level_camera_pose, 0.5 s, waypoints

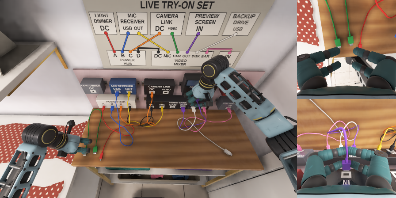R 230 481 388, 0 100 5, -100 0 2, 0, tips 19 -4 108, 19 6 109, -19 15 108, -19 -15 108. L -301 589 217, 16 97 17, 99 -16 -3, 24, tips 19 21 110, 19 -20 109, -19 -20 109, -19 20 109. Base. Head 0 49. Camera 671, 0 75 66, 100 0 0
R558620347500600505400500502000t500500500i500500500m500500500r500500500 L425647304516597517599484497024t500500500i500500500m500500500r500500500 B500500500 E500500

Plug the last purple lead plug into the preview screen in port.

R558621351500599510400500500000t500509492i500486488m500485489r500514490 Lt500501499
